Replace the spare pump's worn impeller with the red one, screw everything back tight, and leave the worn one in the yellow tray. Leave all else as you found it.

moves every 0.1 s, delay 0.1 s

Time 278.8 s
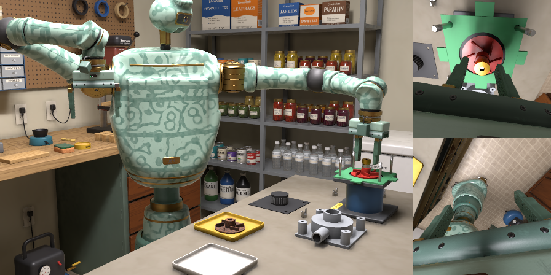C511 R419548575500600501402500480110e352488603 L622587600500600500581500442048e600527668

L500500501500441500500
L500499501501441500500
L499499500501446500467
L500500500500466500500
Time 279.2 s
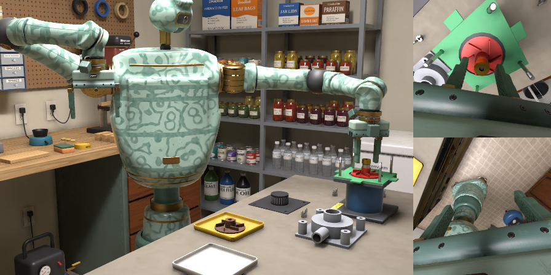C511 R419548575500600501402500480110e352488603 L622587600500600500597500526048e599528668

L500500501
hold
L500500501500504500500
L500500501500525500500e500496500
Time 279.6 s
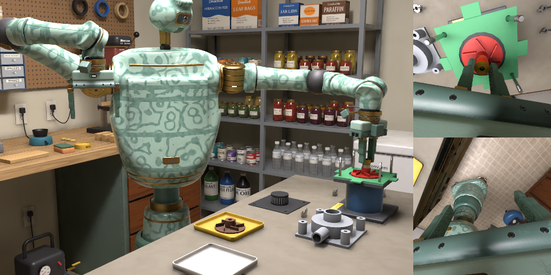C511 R419548575500600501402500480110e352488603 L622587600500600500590500544026e599528668

L500500500499547500500
L500500500499557500500
L500500501499559501500
L500500501499559501500
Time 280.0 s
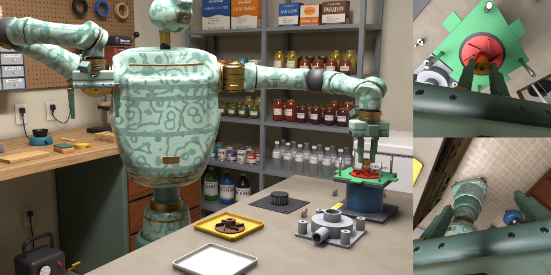C511 R419548575500600501402500480110e352488603 L622587600500600500597500477026e599527668

L500500501499559501500
L500500501500559501500
L500500501500558500500
L500500501499559500500
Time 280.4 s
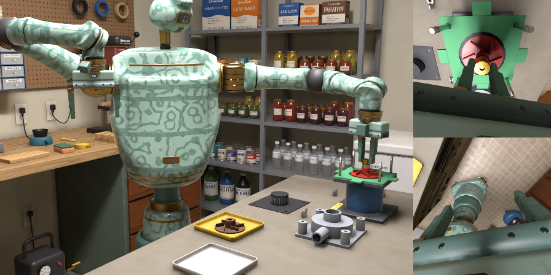C511 R419548575500600501402500480110e352488603 L622587600500600500544500410026e600527668

L500500501499559501500
L500500501499559501500
L500500501499559500500e501495499
L500500501499559500500
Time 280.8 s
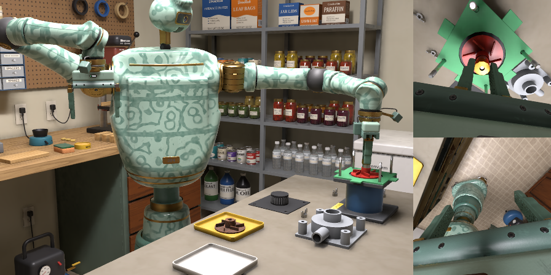C511 R419548575500600501402500480110e352488603 L622587600500600500459500409026e600526668

L500500501499559501500
L500500501499558501500
L500500501499558501500
L500500501499559501500
